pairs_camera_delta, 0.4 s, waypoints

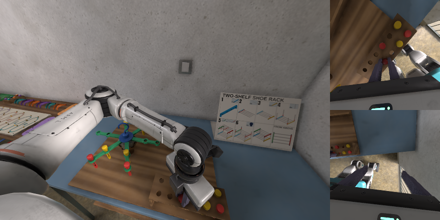R 393 201 113, 0 84 55, 90 24 -37, 128. L 56 289 364, 0 84 55, 54 46 -70, 20. Base. Camera 550, 0 -84 -55

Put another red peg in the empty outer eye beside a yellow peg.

R: position x=+0 y=+0 z=+0 | L: position x=+0 y=-13 z=-8 rotation rx=+0.0 ry=+0.0 rz=-0.1 grip=-20 | base forward=+0 left=+0 turn_left=+0.0
